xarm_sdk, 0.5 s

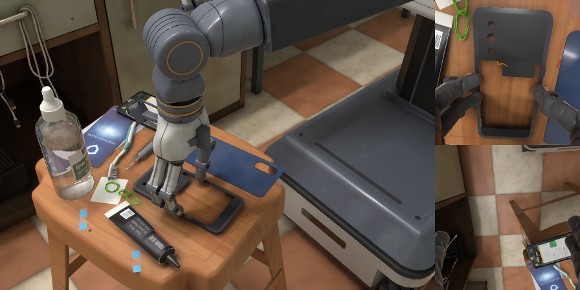R 459 -320 636, 0 0 -100, 0 100 0, 126, tips 0 -75 146, 12 74 147, -12 74 147. L 655 -8 512, 0 1 -100, -95 -30 0, 56, tips 0 36 146, 12 -37 147, -12 -37 147. Camera 926 408 1053, -46 -58 -68, -78 63 0
right.set_servo_cartesian([458.7, -319.6, 635.6, 180.0, -0.1, 180.0])
right.set_gripper_position(850)
right.move_thumb(0.0, -74.9, 145.6)
right.move_index(11.5, 73.6, 146.7)
right.move_middle(-11.5, 73.6, 146.7)
left.set_servo_cartesian([654.7, -8.3, 511.9, 180.0, 0.3, -72.3])
left.set_gripper_position(377)
left.move_thumb(0.0, 36.1, 145.5)
left.move_index(11.5, -36.9, 146.6)
left.move_middle(-11.5, -37.1, 146.6)

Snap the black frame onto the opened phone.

right.set_servo_cartesian([458.7, -319.6, 635.9, 180.0, 0.0, 180.0])
left.set_servo_cartesian([650.9, -17.4, 543.3, 179.9, 0.4, -85.1])
left.set_gripper_position(277)
left.move_thumb(0.0, 25.5, 143.9)
left.move_index(11.5, -28.7, 145.6)
left.move_middle(-11.5, -28.8, 145.6)
